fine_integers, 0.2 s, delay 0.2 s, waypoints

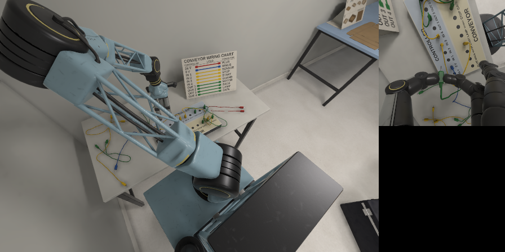R 582 -101 222, -9 -13 -99, -83 56 0, 6, tips 0 -17 157, 30 95 176, 0 12 160, -30 95 176. Base. Head -37 58. Camera -5 162 971, 43 -32 -85, -60 -80 0
58186,-10064,22193,14117,-26513,1050,624,0,-1749,15696,3035,9467,17623,0,1205,15988,-3034,9468,17585,0,0,0,-6463,10089

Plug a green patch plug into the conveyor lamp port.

50549,-11441,15307,13532,-26686,1097,0,0,-532,14962,3034,9467,17621,0,-869,14709,-3034,9412,17638,-3,2,-3,-6455,10090
